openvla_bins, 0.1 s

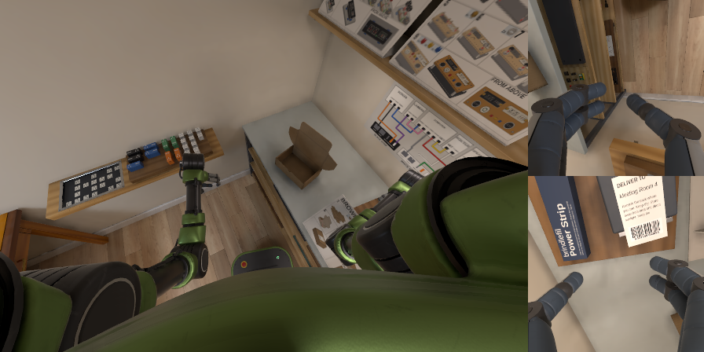R 608 110 848, -1 47 88, -95 26 -15, 75, tips 0 -47 145, 12 46 146, -12 46 146. L -256 40 891, 35 30 89, -91 34 24, 23, tips 0 21 146, 12 -19 147, -12 -20 147. Base. Camera 995, 0 -47 -89

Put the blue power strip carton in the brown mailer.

145 138 137 129 127 127 153 128 128 128 128 128 128 128 128 128 128 128 128 128 128 128 48 128 128 128 128 128 128 128 128 128 128 128 128
